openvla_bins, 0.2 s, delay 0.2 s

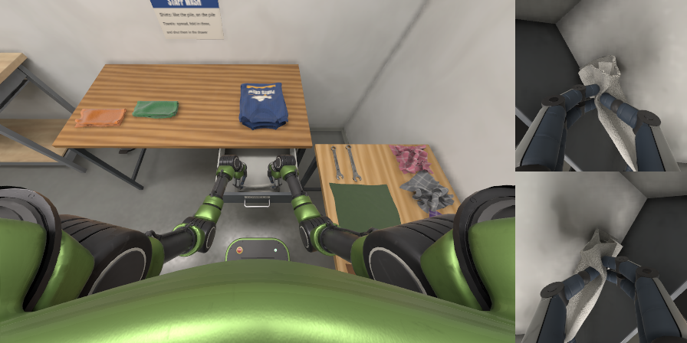R 94 77 1001, 0 72 69, 51 59 -62, 1, tips 0 -9 143, 12 9 145, -12 10 145. L -95 78 1000, 0 72 69, 50 -60 62, 0, tips 0 7 142, 12 -10 145, -12 -11 145. Base. Head 0 63. Camera 1663, 0 -45 -89

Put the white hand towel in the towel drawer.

128 128 128 128 128 128 1 128 128 128 128 128 128 128 128 128 128 129 129 128 128 128 0 128 128 128 128 128 128 128 128 128 128 128 128 128 128
